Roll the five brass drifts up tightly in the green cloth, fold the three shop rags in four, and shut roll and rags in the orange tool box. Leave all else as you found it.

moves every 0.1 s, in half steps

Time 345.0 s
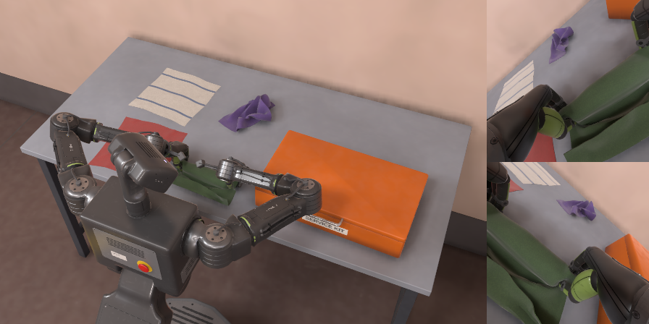C547 R484886576495600502530500595000t518534623i521550625m504544624r488547622l472585610e542823510 L436886598506600497451500413001t517465624i517446624m504452626r487453622l472451609e347819579

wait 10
R498500499 L501500498
R498498499 L501498498
R498494499 L501494498
R498490499 L501490498
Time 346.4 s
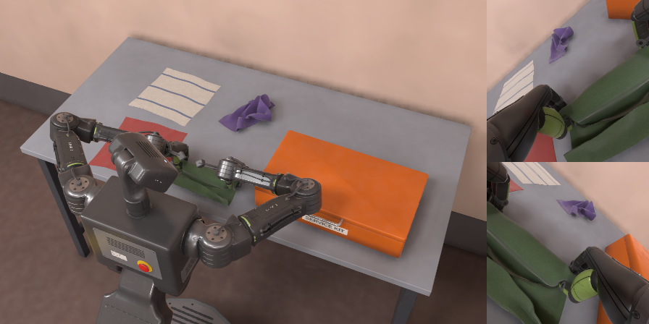C547 R484886576495600501530500595000t518534623i521550625m504544624r488547622l472585610e542823510 L436886598506600497451500413001t517465623i517446624m504451626r487453622l472451609e346819579

R498486499 L502486497501500498500i503518492
R500484497 L502484497t502467484i503516493m501512493e500486503
R500484497 L502484497t503464482i502518492m501513493e502488501
R498486499 L502486497
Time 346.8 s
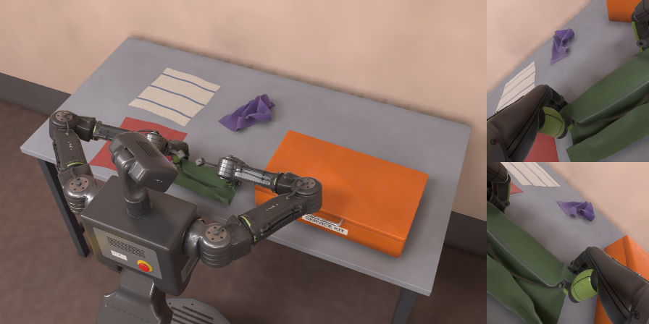C547 R484884576495600501530500595000t518534623i521549625m504544624r488547622l472585610e542822510 L436884598506600497451501413001t519464623i520445625m503451626r487453622l472451609e346817579

R500484500 L502486497i500519491
R498484499 L502484497t501464481
R498484499 L502484497m502514492
R497484500 L502484497
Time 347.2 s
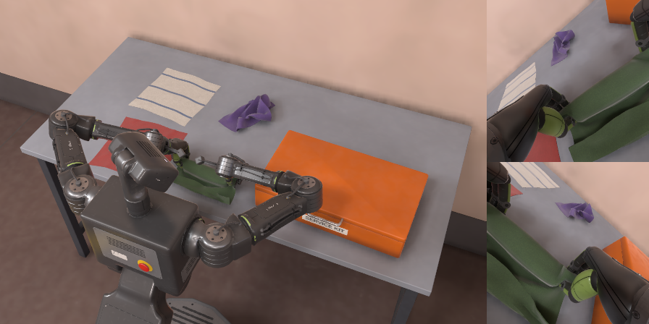C547 R484882576495600501530500595000t518534623i521549625m504544624r488547622l472585610e542821510 L436882598506600497451501413001t520463624i522445625m503451627r487453622l472451609e346817579

R497484500 L504484498
R496484499 L504482498
R496484499 L505482496
R496482499 L505482496
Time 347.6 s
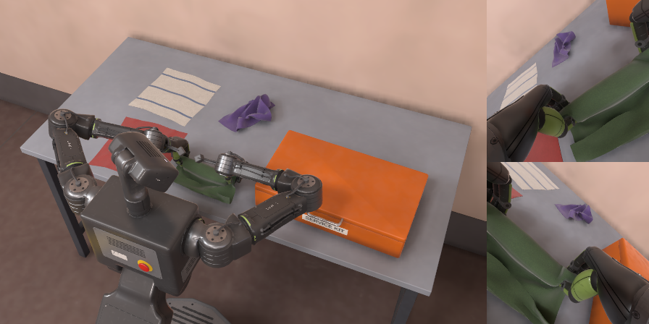C547 R484880576496600501530500595000t518534623i521549625m504544624r488547622l472585610e542820510 L436880598506600497451501413001t520463624i522445625m504451627r487453622l472451609e346816579

R496484499 L505484496
R496486499 L505486496
R494486501 L503488495
L503488495
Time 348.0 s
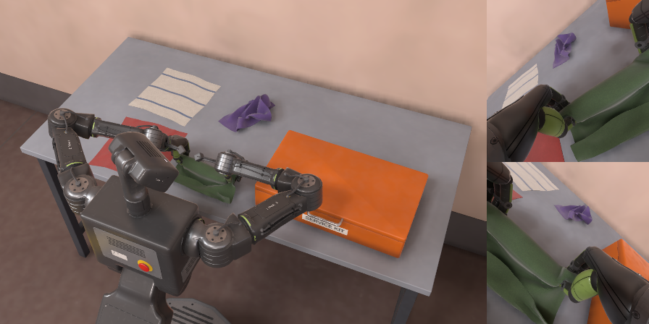C547 R484878576496600501530500595000t518534623i521550625m504544624r488547622l472585610e542819510 L437878598506600498451501413001t520463624i522445625m504451627r487453622l472451609e346815579

hold
hold
hold
hold
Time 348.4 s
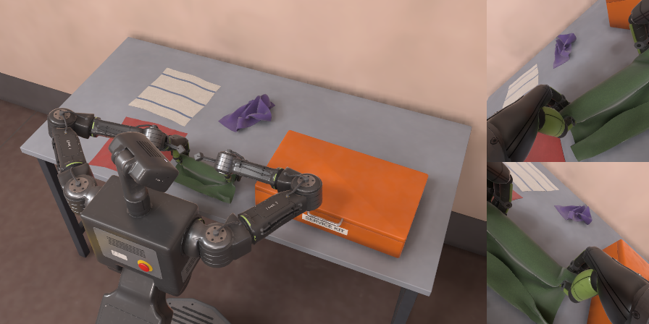C547 R484878576496600501530500595000t518534623i521550625m504544624r488547622l472585610e542819510 L437877598506600497451501413001t520463624i522445625m504451627r487453622l472451609e346815579

R496490499
hold
hold
hold
hold
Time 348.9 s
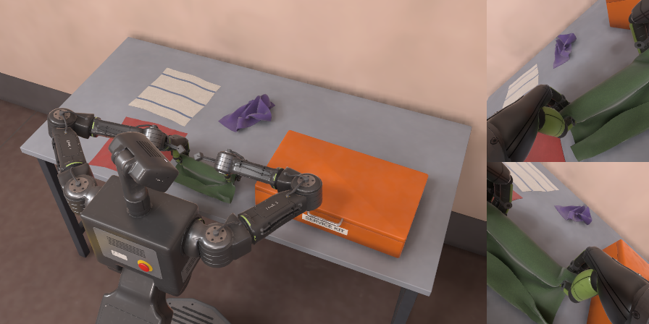C547 R484878576496600501530500595000t518534623i521550625m504544624r488547622l472585610e542819510 L437877598506600497451501413001t520463624i522445625m504451627r487453622l472451609e346815579

hold
hold
hold
hold
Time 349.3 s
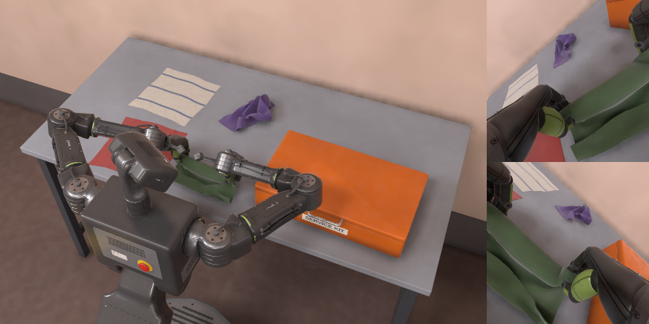C547 R484878576496600501530500595000t518534623i521550625m504544624r488547622l472585610e542819510 L437877598506600497451501413001t520463624i522445625m504451627r487453622l472451609e346815579

hold
hold
hold
hold
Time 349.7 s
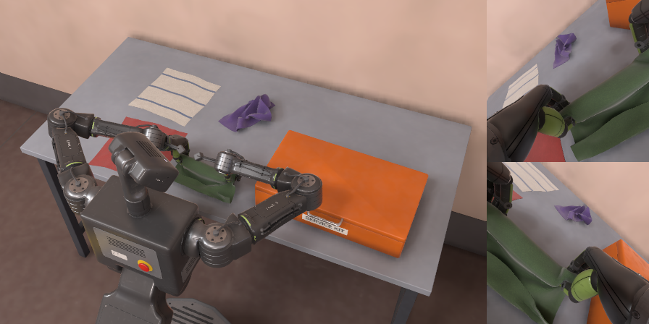C547 R484878576496600501530500595000t518534623i521550625m504544624r488547622l472585610e542819510 L437877598506600497451501413001t520463624i522445625m504451627r487453622l472451609e346815579

hold
hold
R498486503 L507488497
R499480504 L507480500
R501470508 L508472506
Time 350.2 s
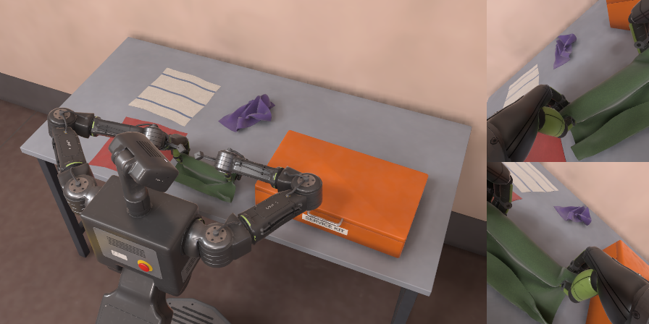C547 R484877577496600501530500595000t518534623i521550625m504544624r488547622l472585610e542818510 L437876598506600497451501413001t520463624i522445625m504451627r487453622l472451609e346814579

R502466511 L509466509
R502464514 L510464510
R504464515e499478502 L511466512
R504464515e495474504 L511466512
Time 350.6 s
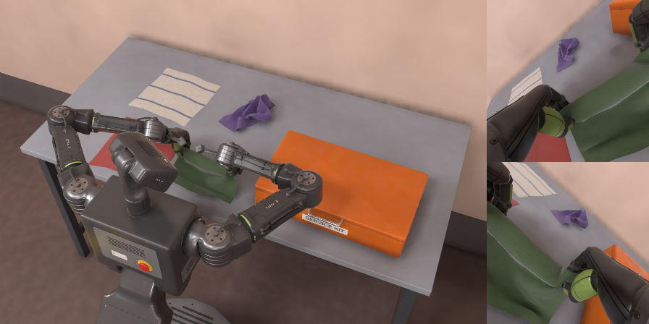C547 R485871580496600501530500595000t518534623i521550625m504544624r488547622l472585610e542815511 L438871601506600497451500413001t520463624i522445625m504451627r487453622l472451609e347812579

R504466515e496480502 L512466514e510478502
R504468515 L511468512e510482502
R506464519 L511466515e510484502
R505468521 L511472515
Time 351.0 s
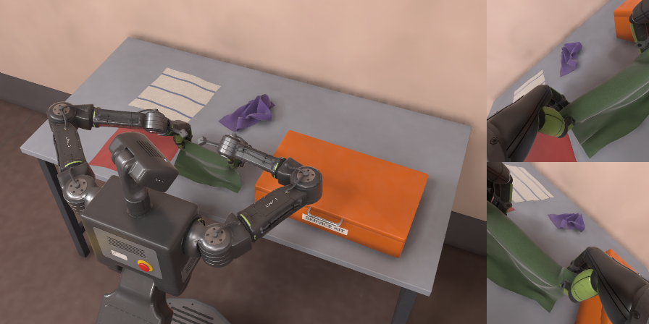C547 R487866583496600501530500595000t518534623i521550625m503544624r488547622l472585610e542811511 L439865605506600497451501413001t520463624i522445625m504451627r487453622l472451609e348808579

R505470521 L512470518
R505470521 L513470519
R507470522 L513470519
R507470522 L513472519
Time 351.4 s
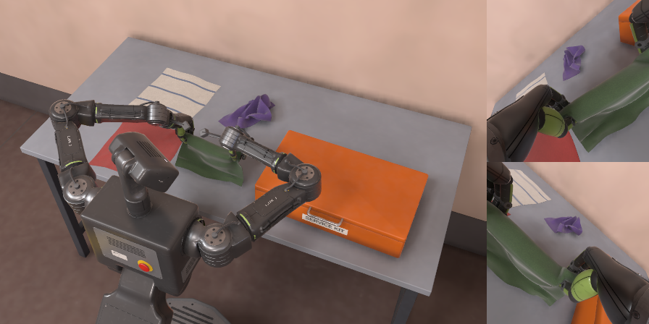C547 R489862587496600501530500595000t518534623i521550625m503544624r488547622l472585610e541809512 L441861609506600497451500413001t520463624i522445625m504451627r487453622l472451609e350807580

R506472523 L513472519
R505476521 L513476516
R505478518 L511478515
R502480514 L512482511
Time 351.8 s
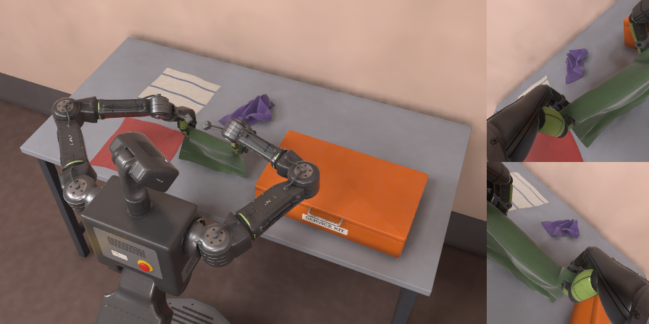C547 R491858593495600501530500595000t518534623i521550625m503544624r488547622l472585610e539808513 L443857614506600497451500413001t520463624i522445625m504451627r487453622l472451609e353805581

R500484510 L510484507
R499488504
hold
R496490499 L503492495
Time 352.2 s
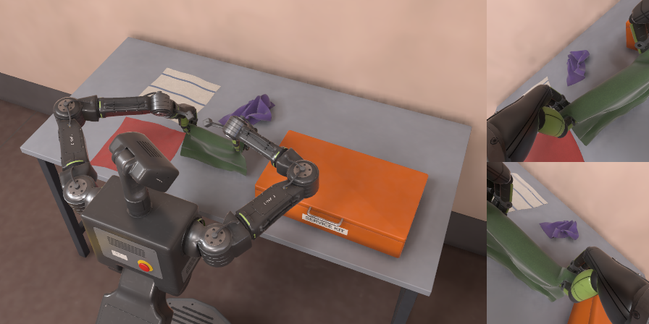C547 R492857594495600501530500595000t518534623i521550625m503544624r488547622l472585610e539808513 L444856616506600497451500413001t520463624i522445625m504451627r487453622l472451609e353805581

hold
hold
hold
hold
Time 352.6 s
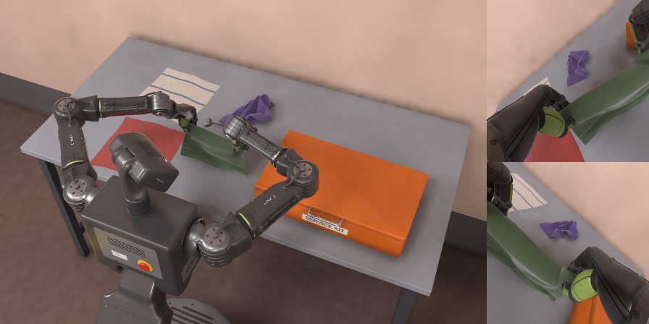C547 R492857594496600501530500595000t518534623i521550625m503544624r488547622l472585610e539808514 L444856616506600497451501413001t520463624i522445625m504451627r487453622l472451609e353805581

hold
hold
hold
hold
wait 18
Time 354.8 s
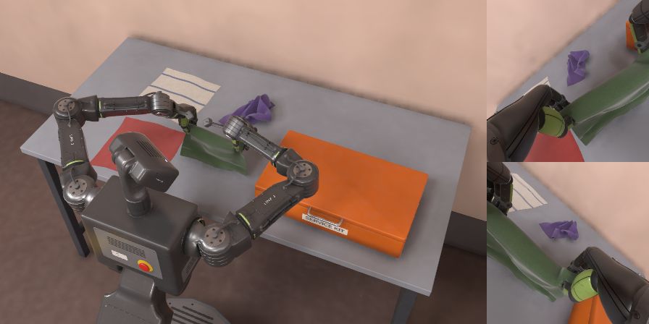C547 R492857594496600501530500595000t518534623i521550625m503544624r488547622l472585610e539808514 L444856616506600497451501413001t520463624i522445625m504451627r487453622l472451609e353805581

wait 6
R499486504 L506490502
R502482511 L510486510
R507478522 L513482516
R509478529 L516480523
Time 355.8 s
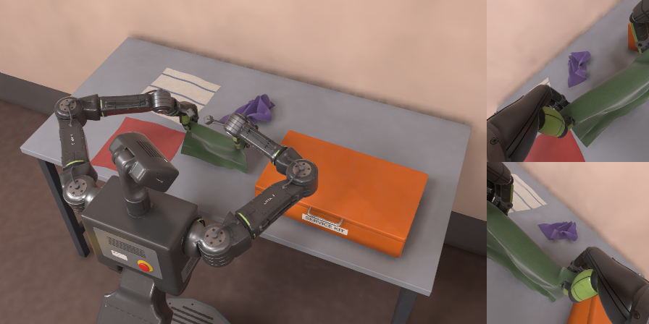C547 R493855597495600501530500595000t518534623i521550625m503544624r488547622l472585610e538807514 L445854618506600497451500413001t520463624i522445625m504451627r487453622l472451609e355805581

R510482531 L519482528
R510486534 L520488531e527496507
R511490537 L520492534e531496507
R512492538 L520492534e530498506
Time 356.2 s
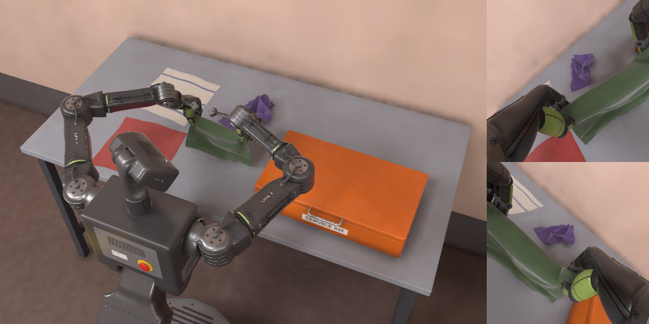C547 R496854604495600501530500595000t518534623i521550625m503544624r488547622l472585610e536807517 L449853626506600497451500413001t520463624i522445625m504451627r487453622l472451609e360804583

R508494530 L517496524
R503494517 L512496514
R494496498499500502500 L503496495498500499500
R488498482498500503500 L496498478497500500500
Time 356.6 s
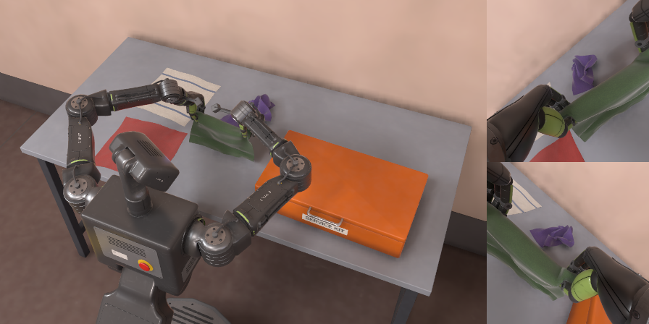C547 R498854608495600500530501595000t518534623i521550625m503544624r488547622l472585610e534808519 L450854630506600496451500413001t520463624i522445625m504451627r487453622l472451609e363805583

R483502468498500503500e507498493 L491502464497500500500
R480504462496500502500e511498488 L488504458497502500500
R479504461496498502500e510500490 L488506458494500501500
R480508462495500504500e510504490 L489508460494500501500
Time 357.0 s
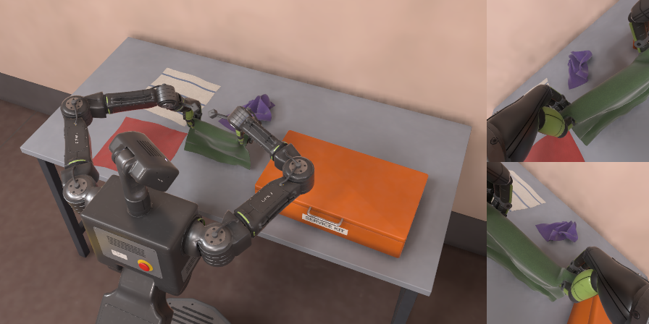C547 R495857601494600497530504595000t518534623i521550625m503544624r488547622l472585610e536808517 L447856623504600494451497413001t520463624i522445625m504451627r487453622l472451609e359805583

R483510466495500504500e507504493 L491508464494500501500
R484512471495500504500e502502497 L491510467494500501500
R485512472495500504500 L491512467494500501500
R484512471495500504500 L491516467493502503500
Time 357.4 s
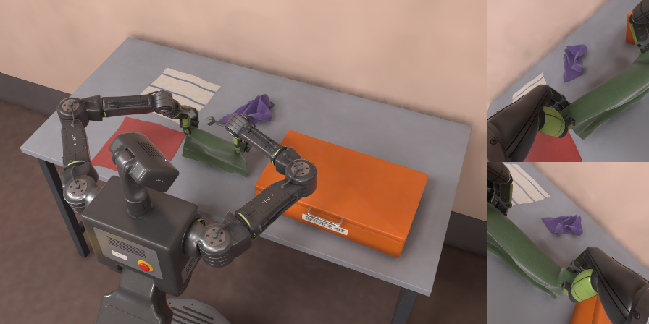C547 R492861594493599493530509595000t518534623i521550625m503544624r488547622l472585610e538809515 L444860616503599490452493413001t520463624i522445625m504451627r487453622l472451609e356806582

R485512472495500504500 L492514470493500503500
R485516472495500504500 L492516470493500503500
R485516472495500504500 L492516470494500501500
R487516474495500504500 L492516470494500501500
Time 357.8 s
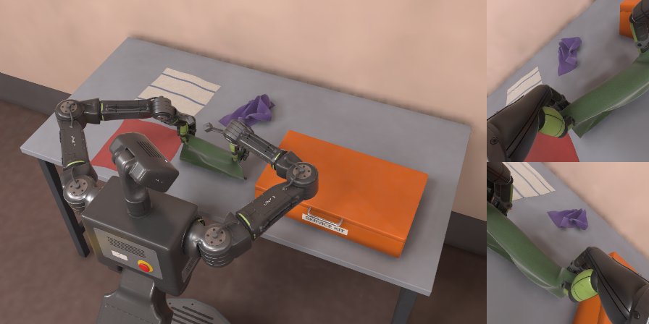C547 R489865589491599489530513595000t518534623i521550625m503544624r488547622l472585610e539811514 L442865610501599486452488413001t520463624i522445625m504451627r487453622l472451609e354808581

R487516474495500504500 L494516471494500501500e496500499
R486518475494500505500 L494518471493500503500
R486518475494500505500 L494518471493500503500
R486518475495500504500 L494520471493502503500
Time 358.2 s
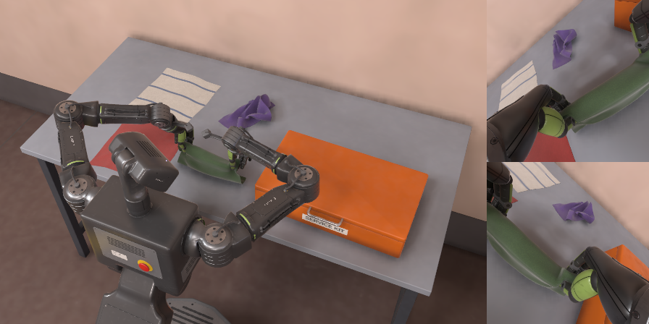C547 R487870583488598485529518594000t518534623i521550625m503544624r488547622l472585610e540813513 L440870605499598481452483414001t520463624i522445625m504451627r487453622l472451609e352809581

R486518475495500504500t502532484 L492518473494502501500
R486518475495500504500 L492518473494500501500
R487518476495500504500 L492518473494500501500
R487518476495500504500 L494520471493500503500
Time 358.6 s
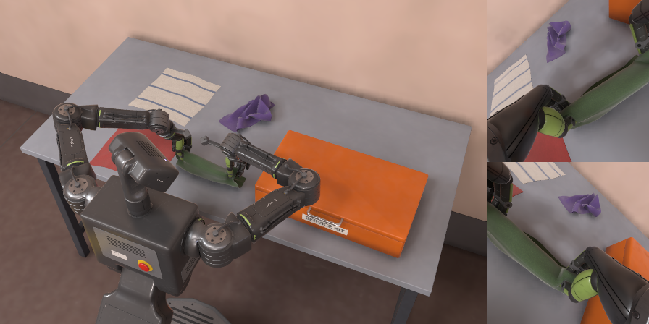C547 R485875578487597481529522593000t517534623i521550625m503544624r488547622l472585610e541816513 L438874600497598478452479415001t520463624i522445625m504451627r487453622l472451609e351811581

R489514478495500504500 L494516474494500501500
R489510480 L496512478496500499500
R490506486498500503500 L497506483497500500500
R492504490 L498504486497500500500
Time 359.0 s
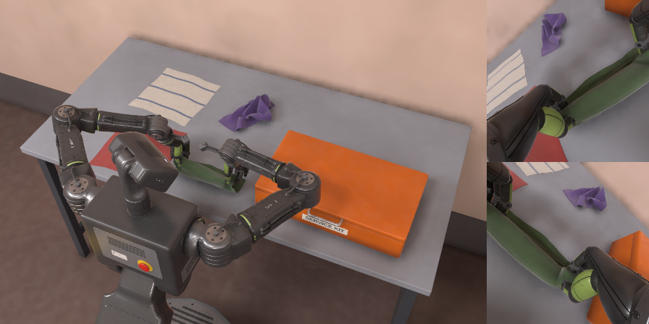C547 R483879574485596478529525592000t517534623i521550625m503544624r488547622l472585610e541818512 L436879595496597474452476415001t520463624i522445625m504451627r487453622l472451609e350813581

R495500494
hold
hold
R497494498
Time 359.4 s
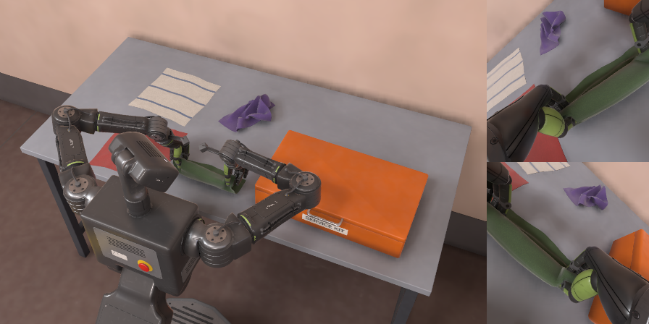C547 R483880573485596478529526592000t517534623i521550625m503544624r488547622l472585610e541818512 L435880595496596474453475416001t520463624i522445625m504451627r487453622l472451609e350813580

hold
L503494495
R497496498 L503496495
R497500498 L503498495
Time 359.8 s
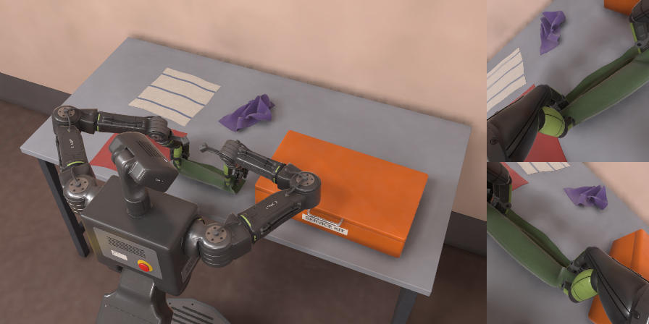C547 R483880573485596478529526592000t517534623i521550625m503544624r488547622l472585610e541818512 L435880595496596474453475416001t520463624i522445625m504451627r487453622l472451609e350813580

R495504497 L502502494
R495504494 L503504492
R495504494 L501502491
R495504494 L501502491
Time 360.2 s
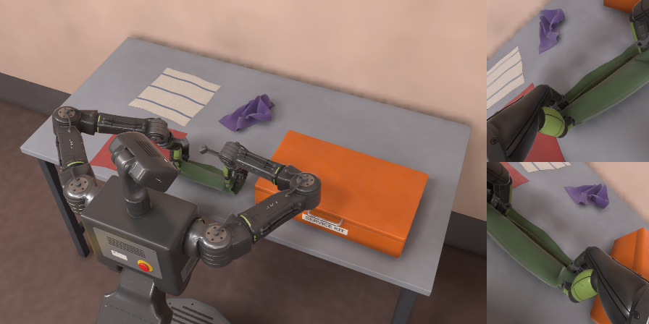C547 R482881572485596478529526592000t517534623i521550625m504544624r488547622l472585610e541819512 L435881594496596474453475416001t520463624i522445625m504451627r487453622l472451609e349814580

R493504493 L501502491
R493504493 L501500491
R494502491 L501500488
R492502490 L499500487
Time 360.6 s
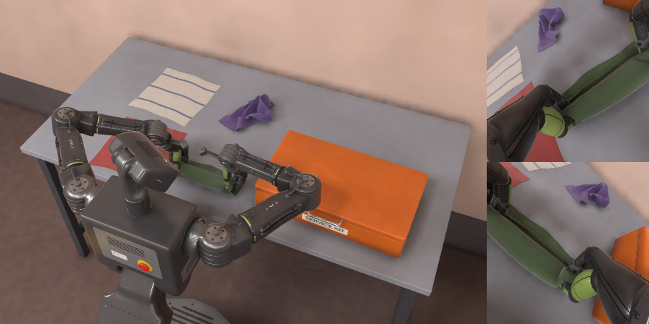C547 R482883571485596478529525592000t517534623i521549625m504544624r488547622l472585610e542820511 L434883593496596474453475416001t520463624i522445625m504451627r487453622l472451609e349815580

R491504489 L499500487
R492504487 L499500487
R492504487e499494502 L499498487
R492504490e499498502 L501498488
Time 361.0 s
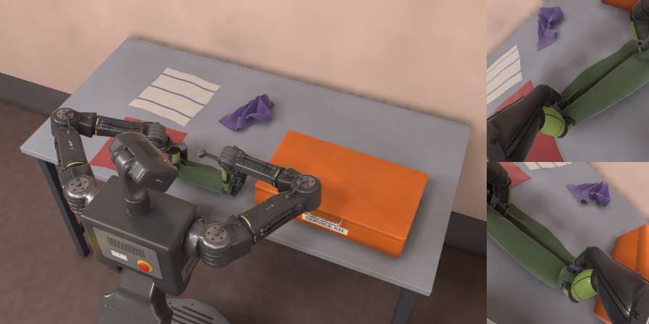C547 R481883570485596478529525592000t517534623i521549625m504544624r488547622l472585610e542819511 L433883591496596474453475415001t520463624i522445625m504451627r487453622l472451609e348815580

R492502490e499500502 L502498490
Re499502502 L502498490
hold
hold
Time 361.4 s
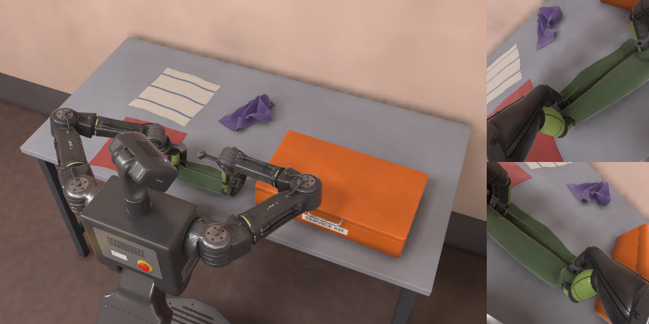C547 R481883569485596478529525592000t517534623i521549625m504544624r488547622l472585610e542819511 L433884590496596474453475415001t520463624i522445625m504451627r487453622l472451609e348815580

hold
hold
hold
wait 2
R493500495 L502498494
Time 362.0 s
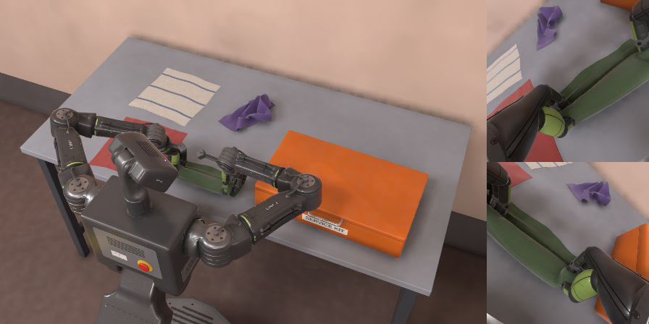C547 R481883569485596478529525592000t517534623i521549625m504544624r488547622l472585610e542819511 L433884590496596474453475415001t520463624i522445625m504451627r487453622l472451609e348815580

R495500494502498501500 L502498494501500498500
R496500492503498500500 L501500491504500498500
R494502491504500498500 L500502490504502498500
R494502491504500498500 L499502492504502498500
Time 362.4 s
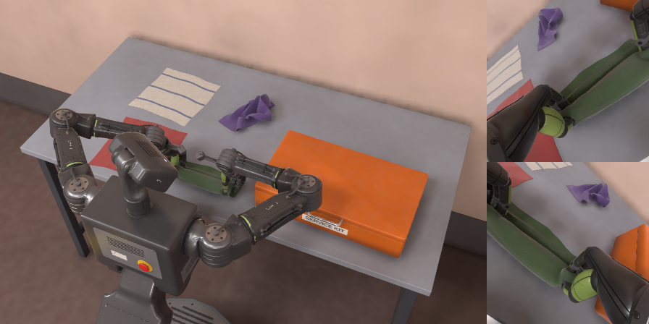C547 R481883568486597480529523593000t518534623i521549625m504544624r488547622l472585610e542819510 L433884589497597476452478415001t520463624i522445625m504451627r487453622l472451609e347816579

R496500492503500500500 L499502492
R497500493 L500502493503500500500e502494501
R496502495502500501500 L500502493
R496502495
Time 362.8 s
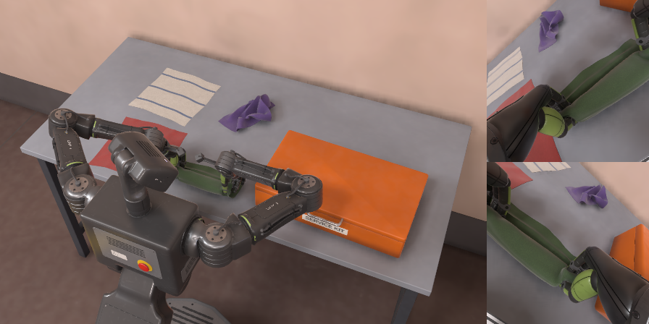C547 R480883567487598483529521593000t518534623i521549625m504544624r488547622l472585610e543820510 L433884589498598479452480414001t520463624i522445625m504451627r487453622l472451609e346815579

hold
hold
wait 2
R498500496t502528488i498481491m501496497r499503500l500499500 Lt500469485i498516493m501510494r500497500l500497500
Rt499510496i500500498m500512501r499512501l500498500 L498500496t497489495i499500498m500493499r499488501l498486502
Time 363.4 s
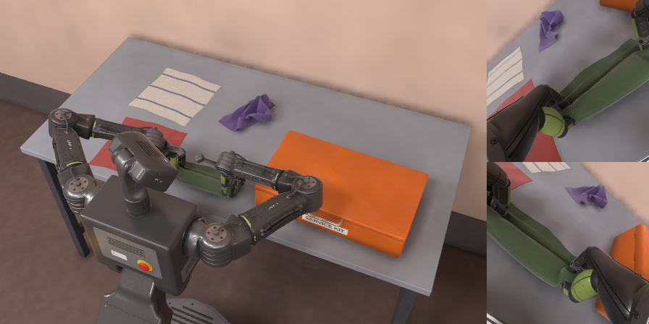C547 R480883567486598483529520593000t518535623i521550626m503545624r487548622l472585610e543820510 L433884589498598479452480414001t520463624i521445625m505450627r487452622l472450609e346815579

R501500496t498488501i500523501m498529502r499531502 Lt495513500i499485500m499479499r498470502l499474501
R502502494t497480502i500529500m500528502r500531501l500500499 L497500498500500500500t495523501i500479500m499472500r499472500l500473500
R503502495t498475502i500531499m501524500r500515499 L496498499t496527501i500477500m499479498r501481499l501484499
R503502495t499487501i500521498r501507498l501498500 L494498501t499515501i500483500m500486499r502492498l502491498
